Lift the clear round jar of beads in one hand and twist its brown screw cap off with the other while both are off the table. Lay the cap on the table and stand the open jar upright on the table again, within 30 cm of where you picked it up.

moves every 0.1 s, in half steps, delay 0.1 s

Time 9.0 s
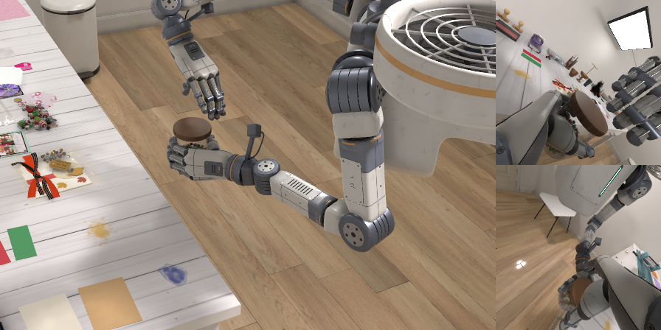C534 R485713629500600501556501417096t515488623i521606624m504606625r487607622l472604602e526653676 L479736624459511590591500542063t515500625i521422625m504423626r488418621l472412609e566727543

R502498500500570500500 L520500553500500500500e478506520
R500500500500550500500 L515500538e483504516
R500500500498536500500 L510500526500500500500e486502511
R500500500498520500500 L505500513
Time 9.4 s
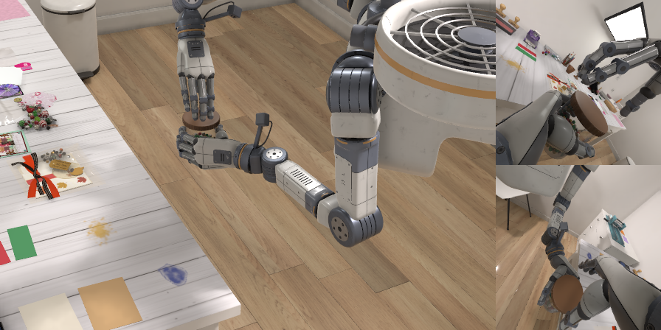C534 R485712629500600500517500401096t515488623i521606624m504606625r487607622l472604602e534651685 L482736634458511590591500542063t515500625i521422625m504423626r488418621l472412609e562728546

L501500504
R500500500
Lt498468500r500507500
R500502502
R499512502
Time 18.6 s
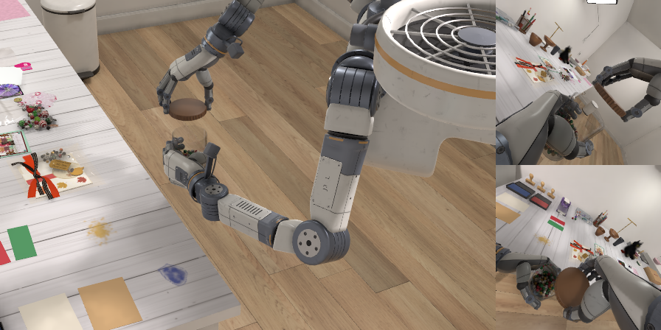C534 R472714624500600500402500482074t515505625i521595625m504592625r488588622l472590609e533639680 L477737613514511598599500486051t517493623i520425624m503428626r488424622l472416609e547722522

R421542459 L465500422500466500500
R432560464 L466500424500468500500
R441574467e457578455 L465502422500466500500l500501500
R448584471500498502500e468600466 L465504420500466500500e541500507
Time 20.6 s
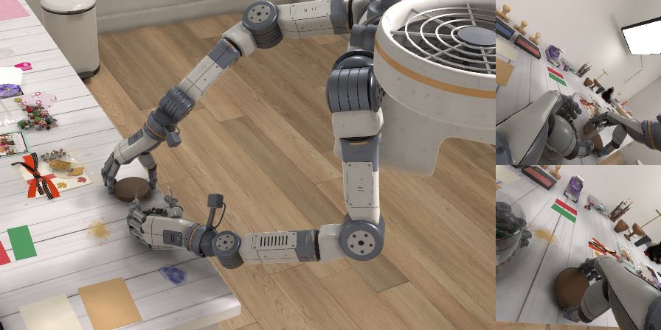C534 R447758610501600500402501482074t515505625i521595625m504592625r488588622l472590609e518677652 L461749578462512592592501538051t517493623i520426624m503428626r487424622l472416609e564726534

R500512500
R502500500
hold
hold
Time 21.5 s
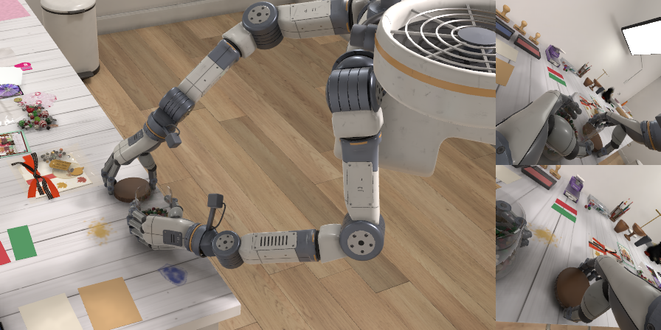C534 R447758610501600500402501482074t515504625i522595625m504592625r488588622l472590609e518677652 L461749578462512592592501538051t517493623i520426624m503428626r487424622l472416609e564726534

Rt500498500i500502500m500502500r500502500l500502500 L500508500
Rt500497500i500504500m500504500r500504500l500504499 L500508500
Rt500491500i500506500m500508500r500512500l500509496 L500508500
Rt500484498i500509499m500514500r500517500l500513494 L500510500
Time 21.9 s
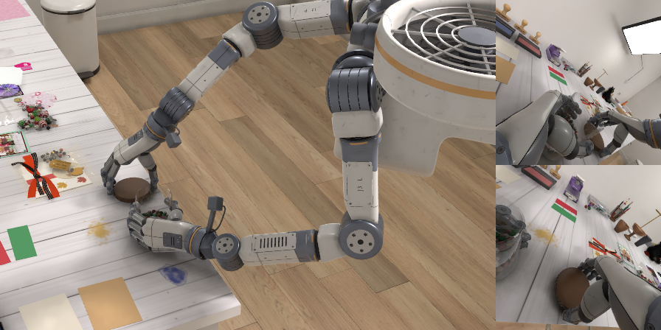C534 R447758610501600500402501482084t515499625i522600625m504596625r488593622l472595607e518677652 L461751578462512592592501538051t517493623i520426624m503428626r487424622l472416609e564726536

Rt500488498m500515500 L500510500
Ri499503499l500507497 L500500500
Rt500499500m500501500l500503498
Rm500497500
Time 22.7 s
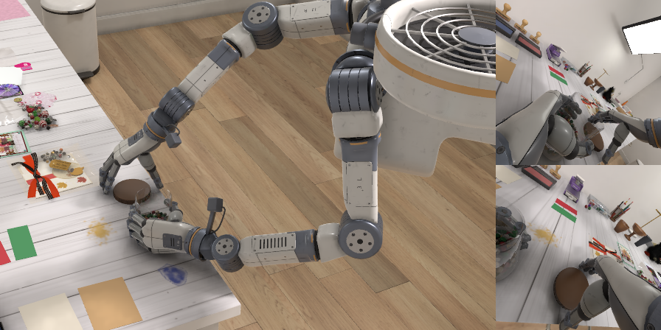C534 R447758610501600500402501482096t515488623i521606624m504607625r488607622l472604602e518677652 L461751578462512592592501538051t517493623i520426624m503428626r487424622l472415609e564726536

R502480501 Lt500490500i500507499m500504499r500501500l500501500
R506458507 Lt500501500i500499500m500499500r500499500l500499500
R516438515l500502499 Lt500503500i500498500m500497500r500497500l500496500
R527428520 Lt500505499i500497500m500496499r500495500l500495500
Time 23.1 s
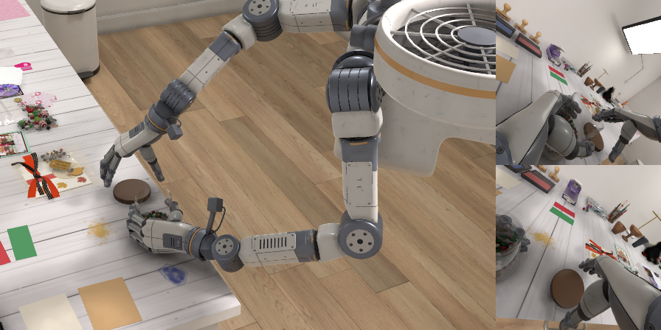C534 R449750612500600500402501482096t515488623i521606624m504606625r488607622l472602604e518671657 L461751578462512592592501538057t518496624i520422625m504426626r487422622l472413609e564726536

R540428532 Lt499514500i500481501m500478499r500481499l500488497
R552434539500500498500 Lt498520498i501468498m500467499r500477500l499483492
R558442546 Lt499517497i501476498m500473499r500481499l500485493
R561446550 Lt498510496i501491498m500487499r500491500l500493496
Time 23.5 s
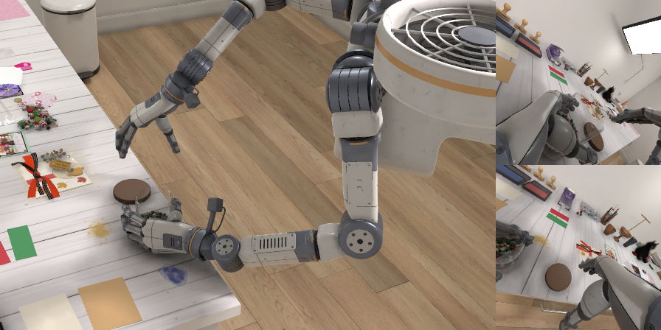C534 R459735620500600500402500482096t515488623i521606624m504606625r488607622l472604602e524659672 L461751578462512592592501538096t516516622i521393624m504396626r487399622l472396602e564726536

R560450546 Lt499503498r500494500
R557454542 Lt499500499r500496500
R545464535 Lt502496502
R531476526 Lt502494503i500495498l499498499
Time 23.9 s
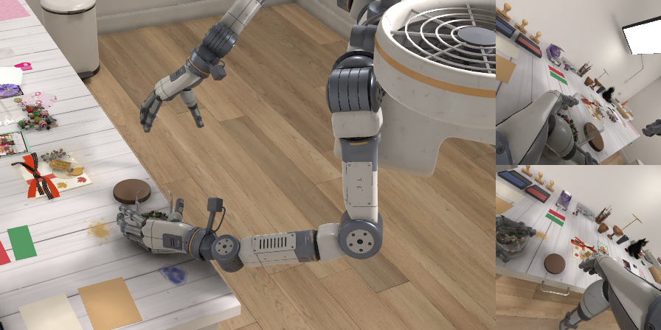C534 R471725629499600500402499482096t515488623i521606624m504606625r488607622l472604602e533651684 L461751578462512592592501538096t515518620i521398625m503393625r487393622l473398603e564726536

R515490511 Lm501501500
R505496503 Lt500496502i500494498
R500500500500500498500 Lt501497501i500494498
L501498498t499498501i500496499
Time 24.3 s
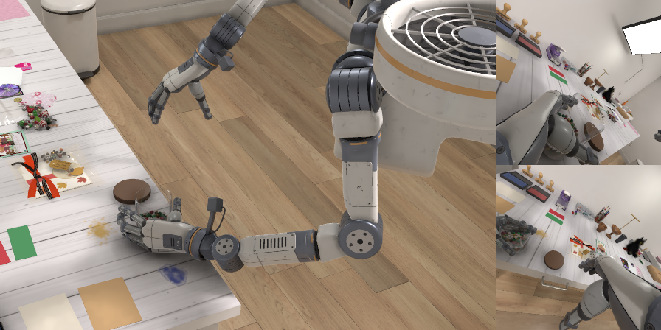C534 R473723630500600500402500482096t515488623i521606624m504606625r488607622l472604602e535650686 L461751578462512592592501538096t516512623i521393624m504394625r487393622l472396602e564726536

L508494482i500501500
R500500500 L514486464t498500500
L522474446t499501500
L528462434
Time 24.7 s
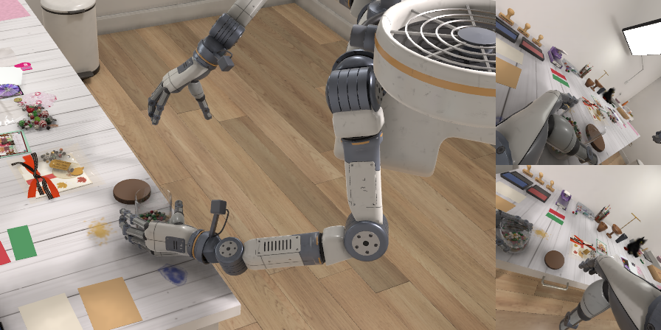C534 R473723630501600500402501482096t515488623i521606624m504606625r488607622l472604602e535650686 L464748570462512592592501538096t515512623i521395624m504394625r487393622l472396602e568724531

L529448432
L526438436
L523434447
L518434455
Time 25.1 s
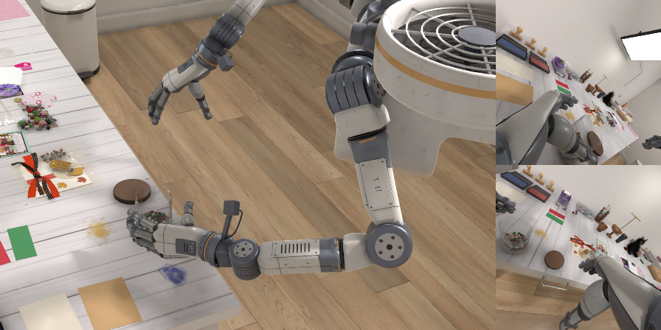C534 R473723630501600500402501482096t515488623i521606624m504606625r488607622l472604602e535650686 L470735556462512592592501538096t515512623i521395624m504394625r487393622l472396602e575717518

L513448468e514464456
L510464479e509474469
L506482488e505488486
Le501498498
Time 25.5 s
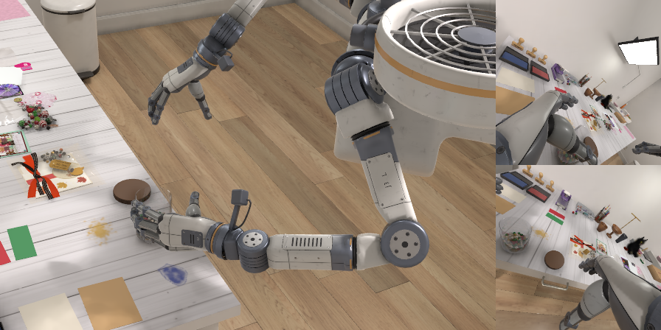C534 R473723630501600500402501482096t515488623i521606624m504606625r488607622l472604602e535650686 L472726551462512592592501538096t515512623i521395624m504394625r487393622l472396602e578711511

hold
hold
hold
hold
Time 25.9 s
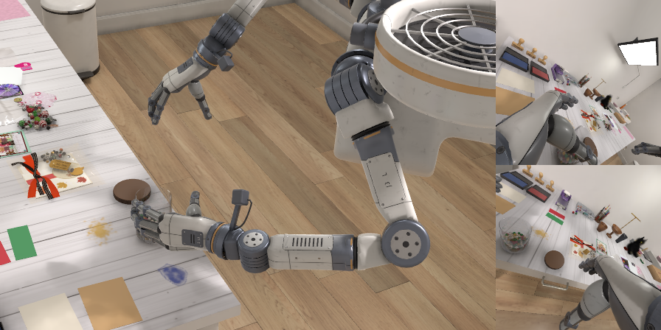C534 R473723630501600500402501482096t515488623i521606624m504606625r488607622l472604602e535650686 L472726551462512592592501538096t515512623i521395624m504394625r487393622l472396602e578711511

hold
hold
hold
hold
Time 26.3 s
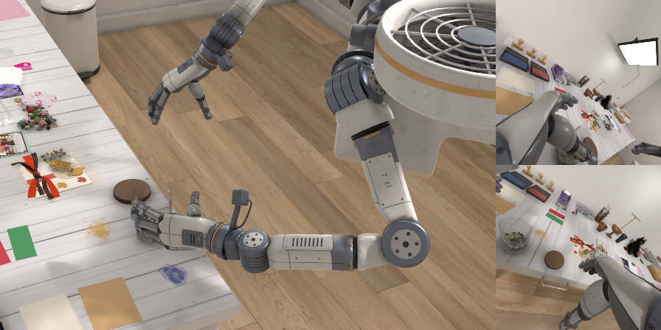C534 R473723630501600500402501482096t515488623i521606624m504606625r488607622l472604602e535650686 L472726551462512592592501538096t515512623i521395624m504394625r487393622l472396602e578711511

hold
hold
hold
hold
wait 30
done
